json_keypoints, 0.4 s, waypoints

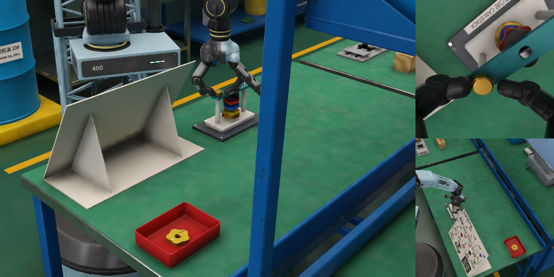R 487 256 975, 0 2 -100, 23 97 2, 29, tips 0 -28 158, 30 123 158, 0 25 160, -30 124 157. Base. Camera 1905 -309 1640, -83 31 -47, 34 94 2
{"arm": {"points": [487.5, 254.3, 1094.7, 481.8, 232.5, 974.3, 493.1, 280.4, 975.1], "thumb": [0.0, -27.7, 157.6], "index": [30.3, 123.3, 158.3], "middle": [0.0, 24.9, 159.6], "ring": [-30.3, 124.4, 157.3]}, "base": [0.0, 0.0, 0.000]}

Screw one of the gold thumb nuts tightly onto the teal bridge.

{"arm": {"points": [487.2, 254.0, 1094.5, 482.3, 232.9, 974.1, 491.9, 279.3, 974.9], "thumb": [0.0, -25.7, 157.6], "index": [30.3, 125.2, 156.4], "middle": [0.0, 23.9, 159.6], "ring": [-30.3, 123.8, 157.9]}, "base": [0.1, 0.0, 0.000]}
